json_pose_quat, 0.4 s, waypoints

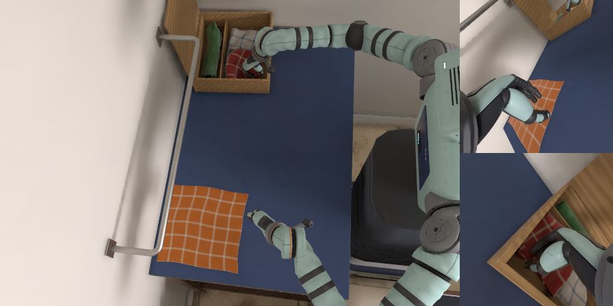R 582 -370 37, -26 -4 -96, 96 0 -26, 17, tips 13 24 105, 18 54 105, 4 54 105. L 509 189 122, 11 -8 -99, -81 57 -14, 28, tips 13 -19 105, 18 -59 105, 3 -60 105. Base. Camera 453 472 1364, 13 -37 -92, -99 -12 -9
{"right": {"position": [0.582, -0.370, 0.037], "rotation": [0.080, -0.698, -0.703, 0.107], "gripper": 0.017, "thumb": [0.013, 0.024, 0.105], "index": [0.018, 0.054, 0.105], "middle": [0.004, 0.054, 0.105]}, "left": {"position": [0.509, 0.189, 0.122], "rotation": [0.032, -0.460, 0.885, -0.061], "gripper": 0.028, "thumb": [0.013, -0.019, 0.105], "index": [0.018, -0.059, 0.105], "middle": [0.003, -0.060, 0.105]}, "base": [0.000, 0.000, 0.000]}

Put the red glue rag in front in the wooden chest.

{"right": {"position": [0.582, -0.370, 0.033], "rotation": [0.093, -0.696, -0.702, 0.119], "gripper": 0.018, "thumb": [0.013, 0.024, 0.104], "index": [0.017, 0.054, 0.106], "middle": [0.004, 0.054, 0.106]}, "left": {"rotation": [0.031, -0.463, 0.884, -0.061], "index": [0.018, -0.060, 0.105]}, "base": [0.000, 0.001, 0.000]}
